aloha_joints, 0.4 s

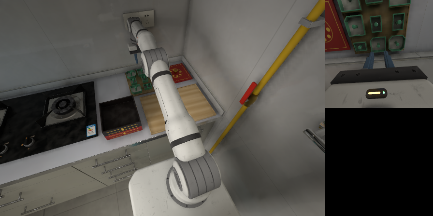R joints 0 68 30 0 82 0, 817 1 110, 0 0 -100, 0 100 0, 29. Torso joints 485. Base. Camera -6 126 688, 57 -19 -80, -32 -95 0
[-0.002, 1.187, 0.530, -0.004, 1.423, 0.005, 0.26, 0.485, 0.000, 0.000, 0.000]

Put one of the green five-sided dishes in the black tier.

[0.001, 1.198, 0.631, -0.004, 1.311, 0.002, 0.26, 0.485, 0.000, 0.000, 0.000]
